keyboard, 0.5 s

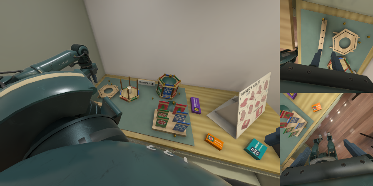R 307 196 25, 0 100 0, 67 0 -74, 110. L -309 385 497, 0 100 0, 27 0 96, 32. Base. Head 48 44. Camera 594, 0 69 72, 100 0 0

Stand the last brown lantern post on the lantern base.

L> a95 f25 s6 q12
